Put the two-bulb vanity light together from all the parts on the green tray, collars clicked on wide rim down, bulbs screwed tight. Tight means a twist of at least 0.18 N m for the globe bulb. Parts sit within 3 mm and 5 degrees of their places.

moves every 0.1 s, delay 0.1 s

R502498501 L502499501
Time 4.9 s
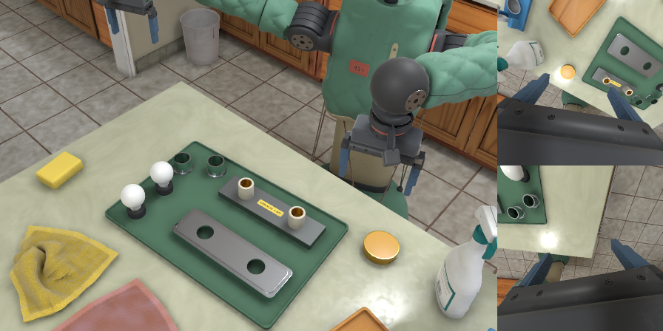C545 R423675545500600500408500539110e422677657 L555670409500600500408500539110e667635468

R504502497 L498502502500498500500
R507508492500500500492e497502489 L491508503500495500500
R511517484e496503485 L481516504500490500500
R515526476500500500494e497498483 L470525506500484500500
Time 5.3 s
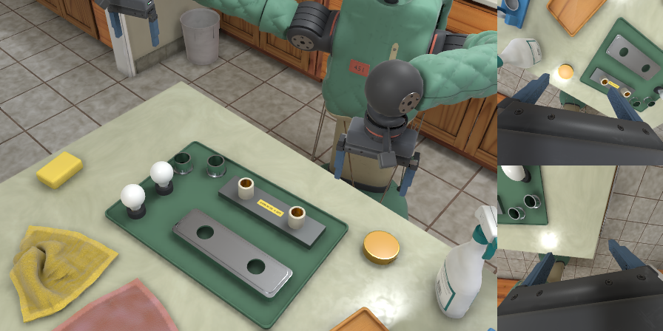C545 R424678542500600500408500539102e421677656 L553673409500600500406500534110e665635468

R519532470e498493481 L463530508500481500500
R521535468500501500494e498492479 L461532509500479501500
R523535468e498492477 L462532510500479501500
R523534468499500500494e499490475 L462533510499479500500
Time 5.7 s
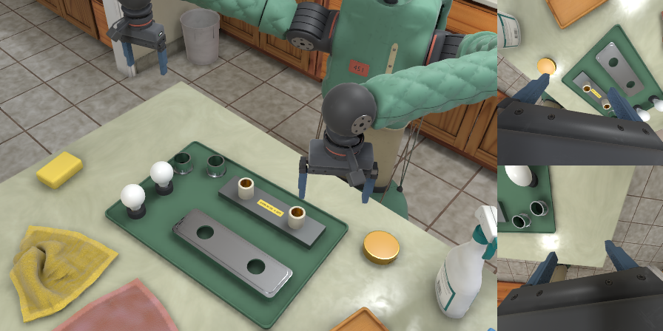C545 R432693529500600501408500540090e420676650 L536686412500600501400500506110e653636467

R522535468e500489473 L461532509499479500500
R522536467499500500494e500489469 L459534509500479500500
R521535468e500490467 L460533508500479501500
R523536467499501500492e501490464 L460533510500479501500
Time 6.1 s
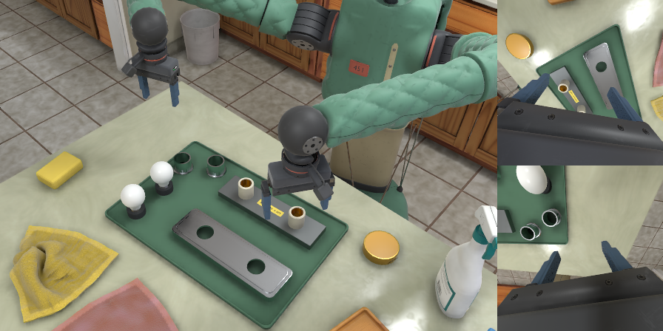C545 R440709515500600500408500540078e420672640 L519701416501600500403501475110e638640467

R522535468 L461533509499479501500
R522535468 L460533510499479500500
R518532472 L461532509500477500500e449523505
R515529477500500500497e498510466 L461533510500475501500e448524506
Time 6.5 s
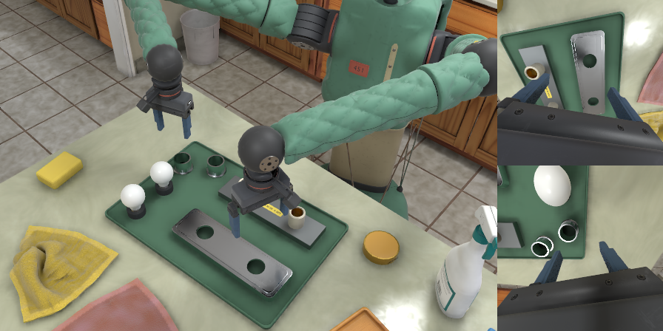C545 R449724501500600500409500541070e421669626 L501716420501600500416501446110e621645468

R510522486 L467529508499478501500
R507516494 L473527507499485501500
R504507498 L483521504500491500500
R503502500 L494515502500494500500
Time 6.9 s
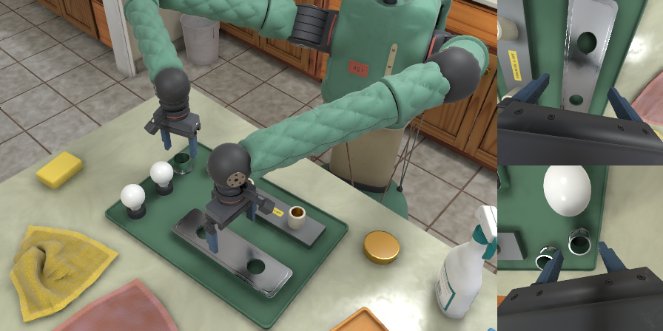C545 R452734495500600500409500541067e420671618 L487729423500600500434500425110e605651471

L500509501
L501503501500499501500
hold
hold
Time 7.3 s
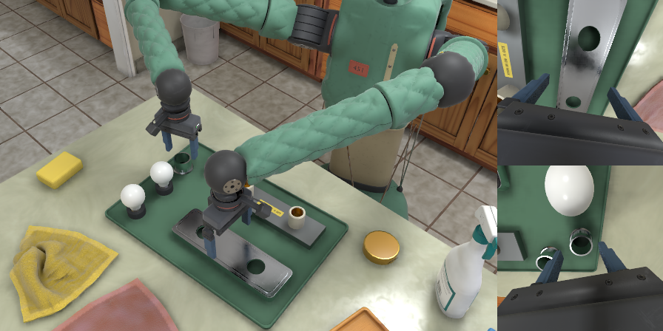C545 R452734495500600500409500541067e420672617 L486733423500600500437500422110e603654471

hold
hold
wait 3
R502497501 L503498501
R502496501 L503497501
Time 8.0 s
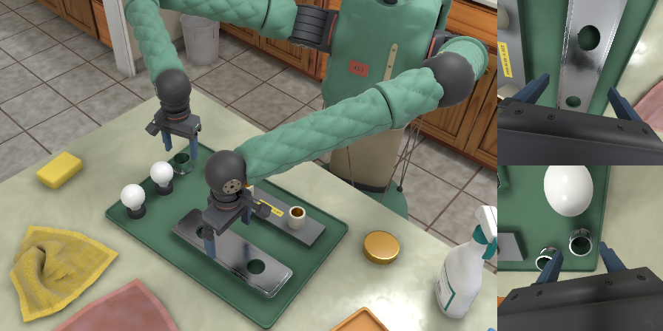C545 R452734495500600500409500541067e420672618 L486733423500600500437500422110e603654471

L503497501
hold
hold
L501507501
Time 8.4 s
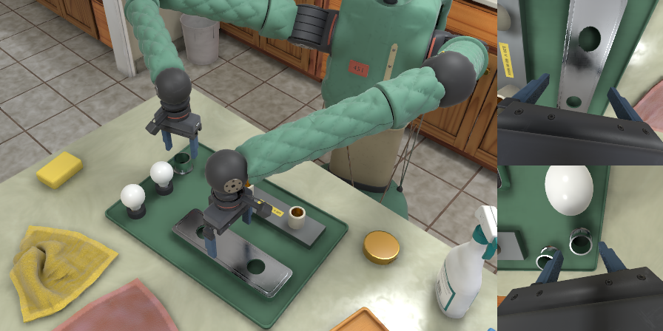C545 R452734495500600500409500541067e420672618 L487733423500600500437500422110e604654471

L501516501
L501524501e487519497
L501526501499499500500
L501522501
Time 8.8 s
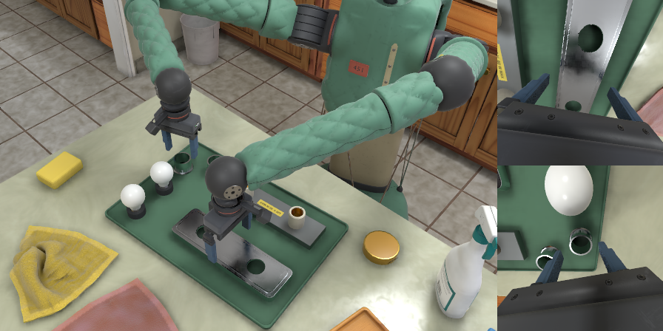C545 R452734495500600500409500541067e420672618 L486739423500600500437500422110e603656470

L501515501500500500500
R502498501 L501506501
hold
hold
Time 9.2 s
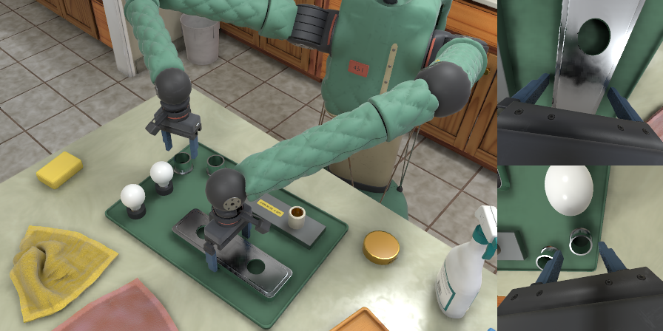C545 R452734495500600500409500541067e420672618 L486746423500600500438500422110e602659469

L502498501500500500460
L502499500500500500460
L502499500500500500460
L501498501500500500460
L501498501500500500469
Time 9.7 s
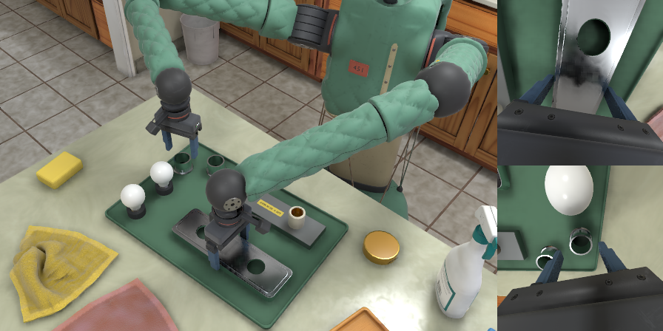C545 R452734495500600500409500541067e420672618 L486746423500600500438500422091e602659469

hold
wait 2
L502491501
L502482501
L504471504
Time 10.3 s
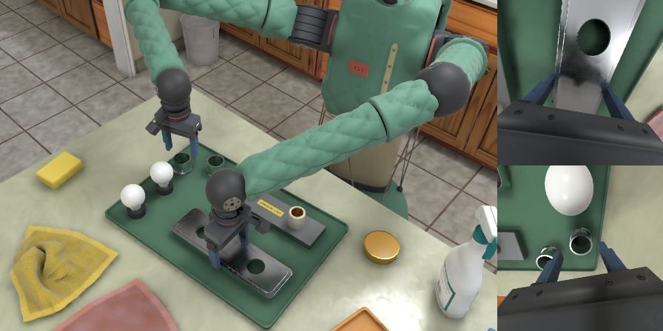C545 R452734495500600500409500541067e420672618 L486746423501600500437501422090e602659469

L508465509
L516467519e510482505
L524473529e518476505
L528481535500499500500e523477504
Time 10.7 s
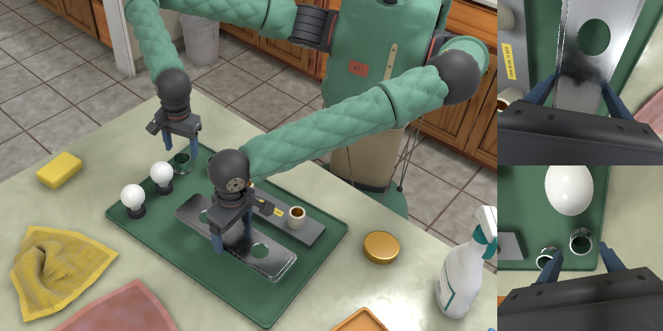C545 R452734495500600500409500541067e420672618 L489734427500600500438500422090e607650471

L531488538e525479503
L530494537e522483503
L529497536e520485503
L525498531
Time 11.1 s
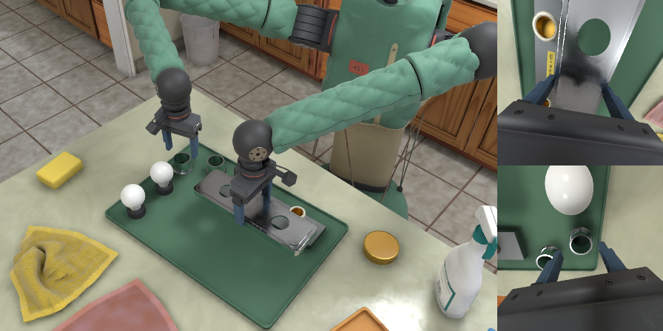C545 R452734496500600500409500541067e420672618 L501728442500600499438500421090e621637474

L521498526500499500500
L515498519
L510499513
L506499507
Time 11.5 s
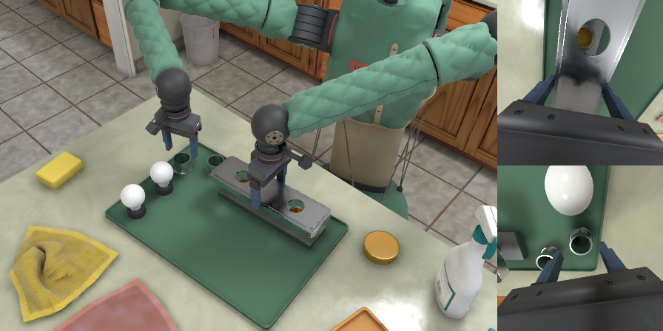C545 R452734496500600500409500541067e420672618 L510728453500600499439499421090e629631476

hold
hold
hold
hold
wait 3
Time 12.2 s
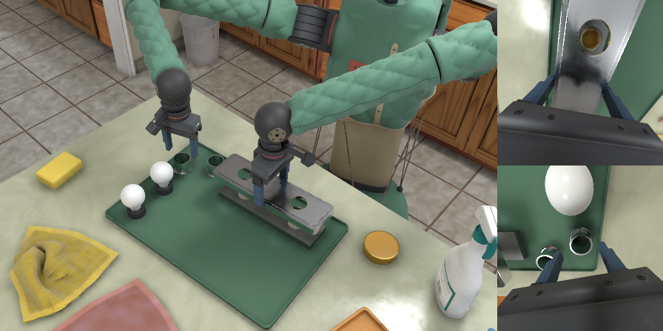C545 R452734495500600500409500541067e420672618 L511728455500600499439500421090e630630476

L501505500
L501512500
L501516501501500500500e489513494
L502516501e489513494
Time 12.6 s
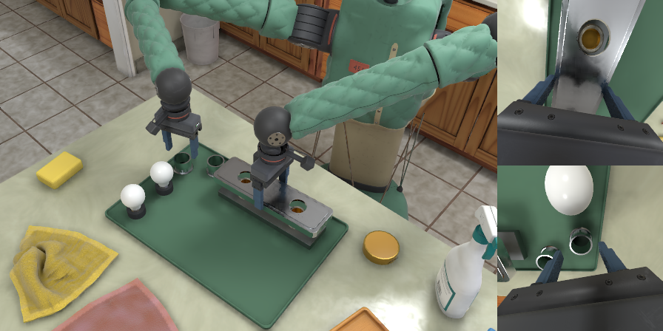C545 R452734495500600500409500541067e420672618 L511732455500600500439500421090e629632475

L502515501e490513494
L501513501e491513493
L501511501e491512494
L502508500e491510495
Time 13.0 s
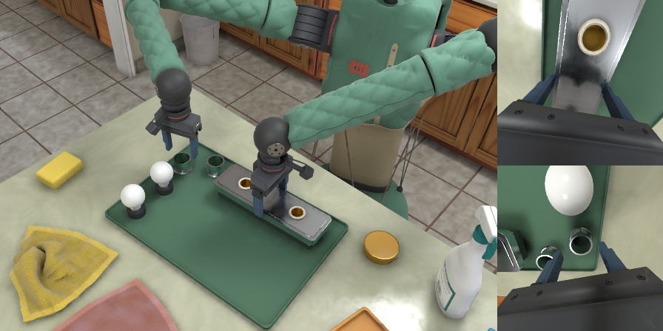C545 R452734495500600500409500541067e420672618 L511739455500600500439500421090e628634474

L502507500
L501505501
hold
hold
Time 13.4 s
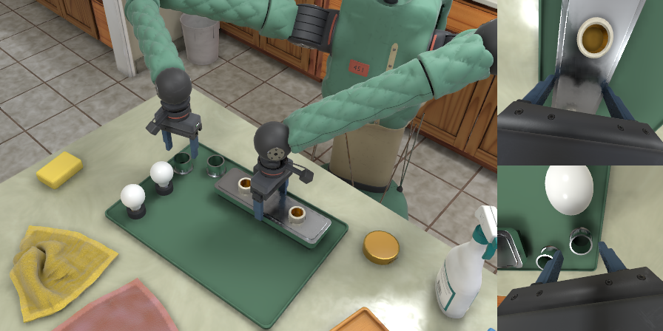C545 R452734496500600500409500541067e420672618 L511741455500600500439500421090e627635473

hold
hold
hold
hold
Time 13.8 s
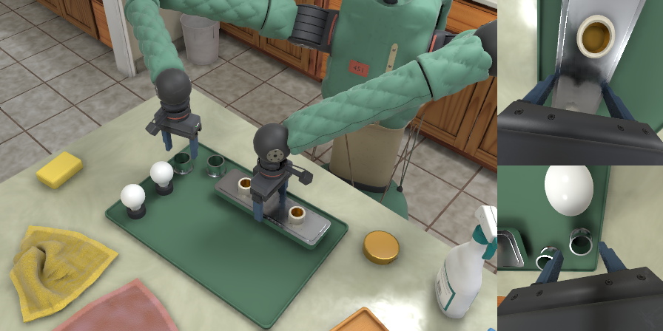C545 R452734495500600500409500541067e420672618 L511742455500600500439501421090e627636473

L501502501
L501507500
L501509500
L502507501
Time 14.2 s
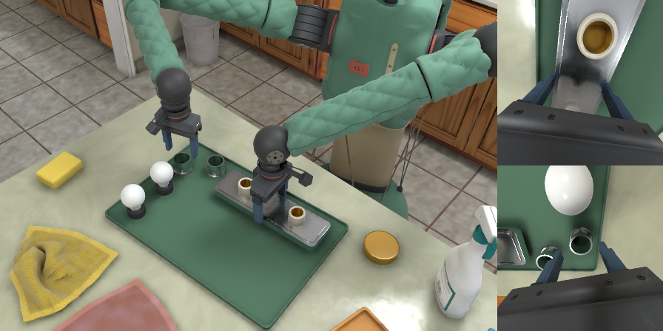C545 R452734495500600500409500541067e420672618 L511744455500600500439500421090e626636472

L502503501
hold
hold
hold
R501505501 L501499500500500501520
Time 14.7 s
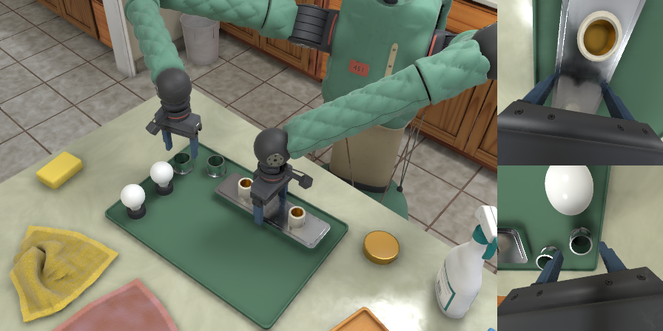C545 R452734496500600500409500541067e420672618 L511746455500600500439500421090e626637472

R500513501
R500520501 L501498501
R501522501 L501497501
R502518501 L501489501500500500500
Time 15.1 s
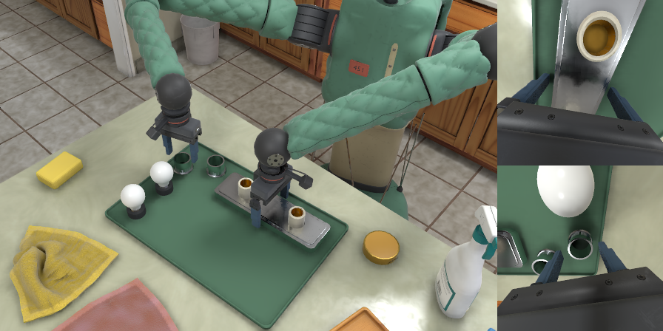C545 R452739496500600500409500541067e419674617 L511746455500600500439500421110e626637472

R502511501499500500463 L503480500
R502504501 L510473500e505494503
R502501501500500500500 L519470500e513491503
L534472498e527490501
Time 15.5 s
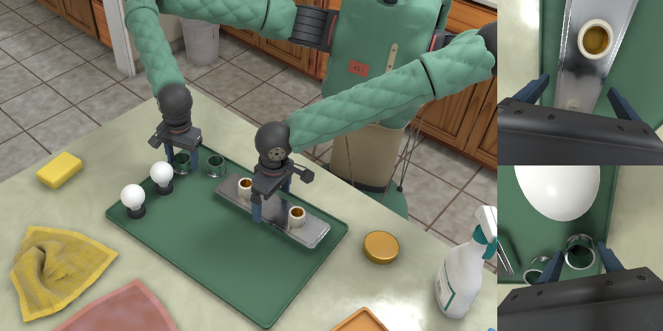C545 R452746496500600499409500541053e418677617 L512740455500600500439500421110e629634473

R502498500 L547478496e538492498
L555482495e545493498
R501498500 L555484496e545494499
L554486496e549505493
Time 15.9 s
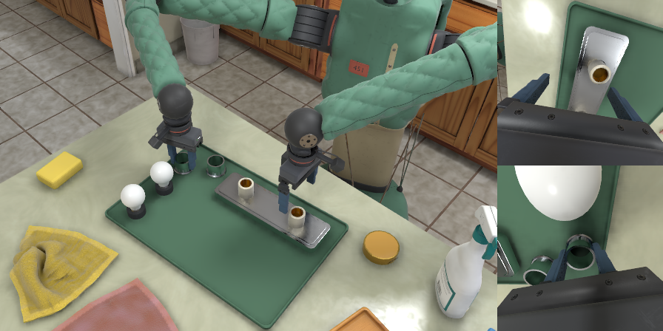C545 R452746496500600500409500541047e418677617 L530730453499600500439500421110e647628474

L554486496e553514489
L557486495e554512494
L556485496e551508499
L556485497e554518495
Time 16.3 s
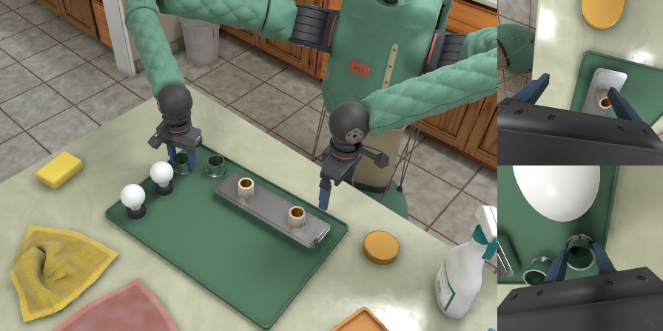C545 R452746496500600500409500541047e418677617 L553725451499600500439500421110e672629473

L555486497e553521497
L556487495e550516504
L553486495
L547488497e542522501
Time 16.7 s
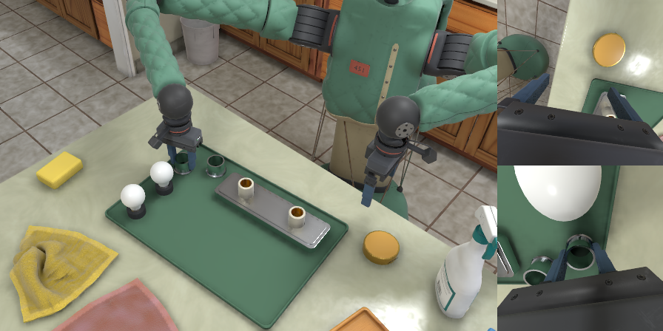C545 R452746496500600500409500541047e418677617 L576719449499600500439500421110e698634475

L540490498e537526498
L529493498
L518495499
L509496500
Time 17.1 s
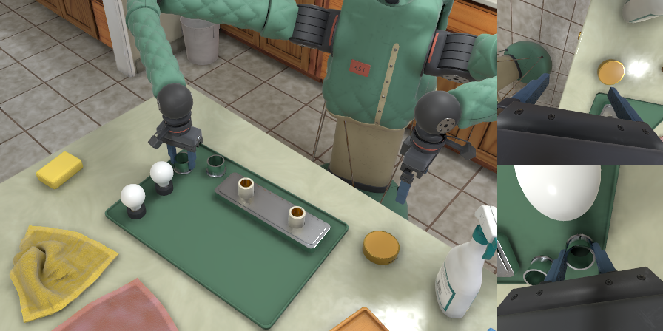C545 R452746496500600500409500541047e418677617 L593715447499600500439500421110e715642477

hold
hold
hold
hold
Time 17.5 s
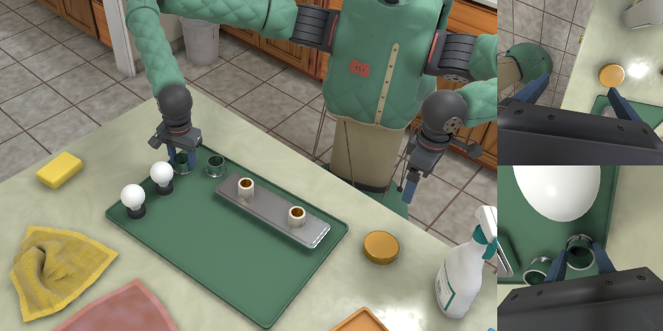C545 R452746496500600500409500541047e418677617 L595714447500600500439500421110e717643478

hold
R501491501
R502482500
R505471498
R511465495
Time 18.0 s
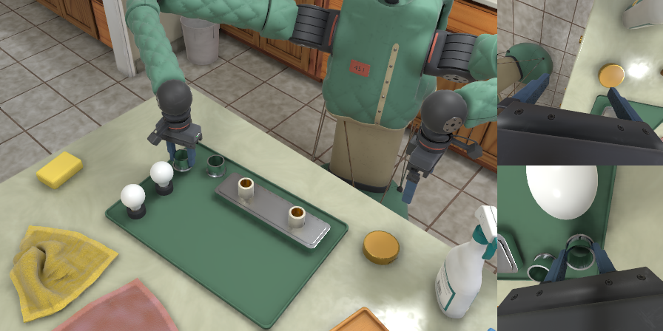C545 R452741495500600500409500541047e419676617 L595714447500600500439500421110e717643478

R522468487
R533474480
R540483475e513479459
R542489474e515479457
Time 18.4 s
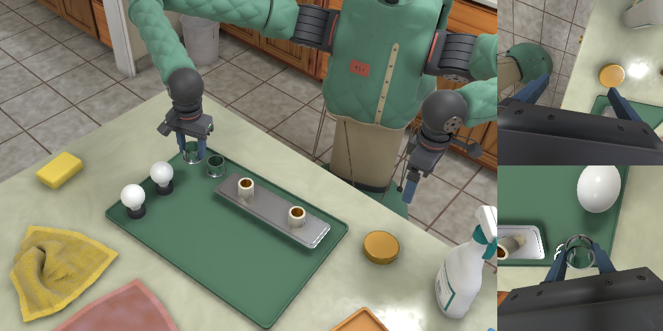C545 R462729489500600500409500541047e421670610 L595714447500600500439500421110e717643478

R543494474e516483456
R543497474e516487455
R542498474e517489455
R540498475e518490457
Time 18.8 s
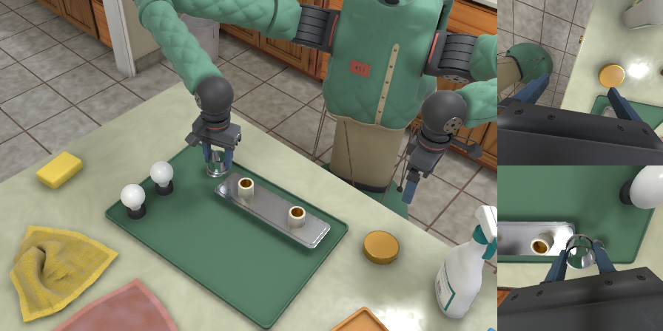C545 R480728477500600500409500541047e427662594 L595714447500600500439500421110e717643478

R535499479e517493462
R528498484e514496469 L501499501
R520498489e510498477
R513499493
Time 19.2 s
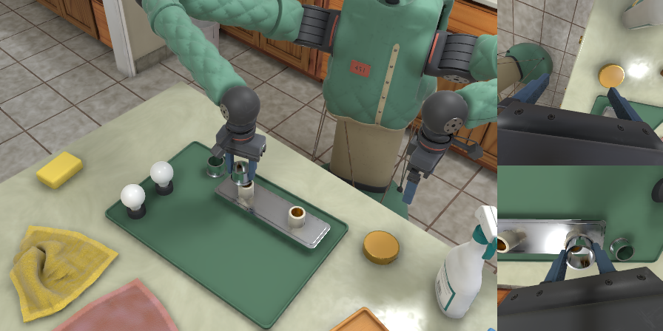C545 R494728468500600500409500541047e434658580 L595715447500600500439500421110e717643478

hold
R502498500
hold
hold
hold
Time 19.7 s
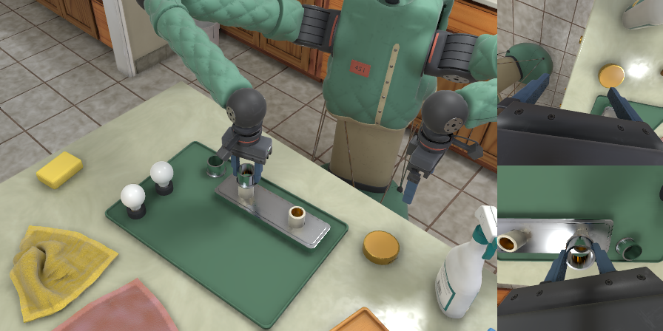C545 R496728467500600500409500541047e435657577 L595715447500600500439500421110e717643478

hold
R499499502
R498499502
hold
R500499501
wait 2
R501504501
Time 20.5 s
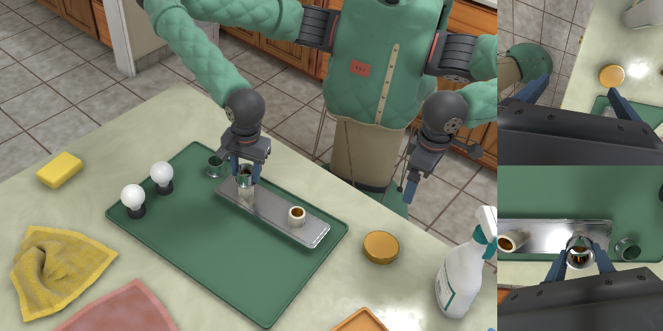C545 R496728467500600500409500541047e435657577 L595715447500600500439500421110e717643478

R501509501
R500512501
R500512501
R500516501e501507491
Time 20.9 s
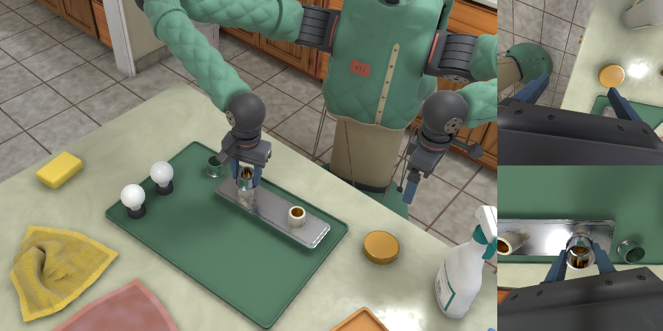C545 R496731467500600500409500541047e435659577 L595715447500600500439500421110e717643478

R500519501
R500519501
R500517501
R500513501
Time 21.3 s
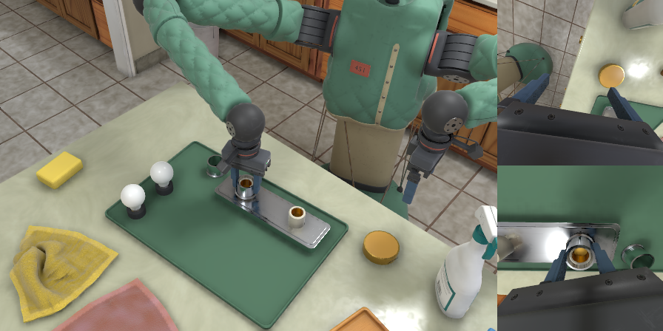C545 R496739467500600500409500541047e434661575 L595714447500600500439500421110e717643478

R501516501
R501517501
hold
hold
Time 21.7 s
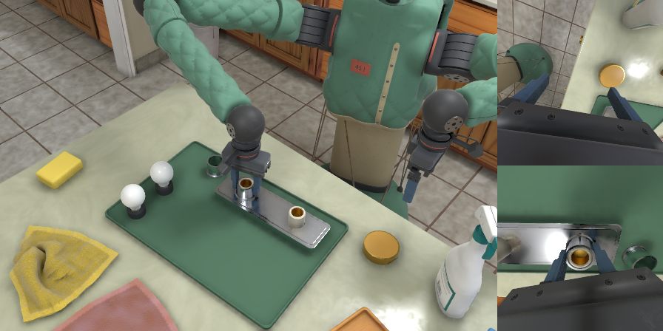C545 R496740467500600499409500541047e434662575 L595714447500600500439500421110e717643478

hold
hold
R500509501
R501502501e502500496
R501499501
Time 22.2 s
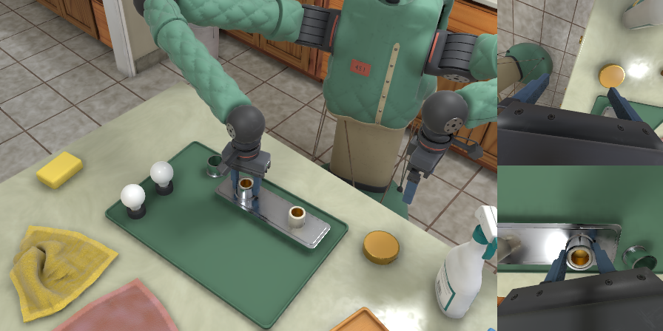C545 R496740467500600499409500541047e434662575 L595715447500600500439500421110e717643477

R501497501
hold
hold
hold
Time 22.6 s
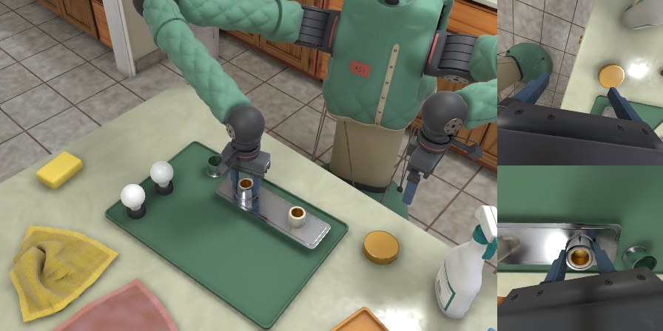C545 R495740467500600500409500541047e434661575 L595715447500600500439500421110e717643478

hold
R501497502500500500518
hold
hold
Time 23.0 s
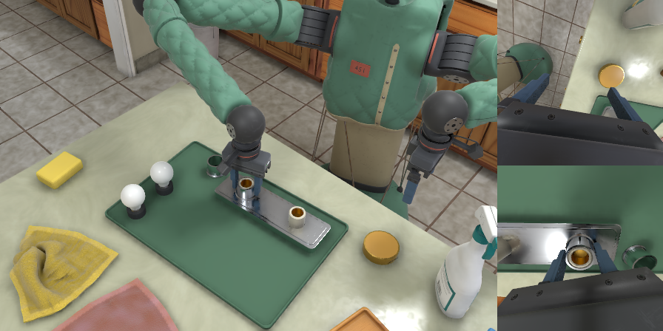C545 R496739467500600500409500541061e434661576 L595714447500600500439500421110e717643478

R500499501
R500498500
R500490501
R500480502
